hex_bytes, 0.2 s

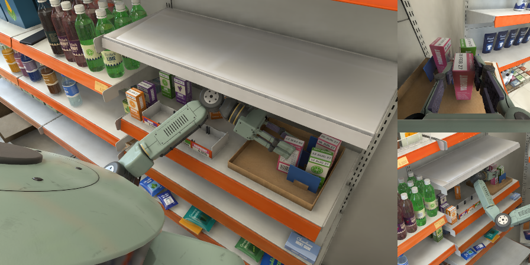R 223 559 567, 82 29 -49, -51 0 -86, 37. Base. Camera 1417, -2 67 75, 100 4 0

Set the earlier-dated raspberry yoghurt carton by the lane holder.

84D7F77CC8198007F6B59800800800
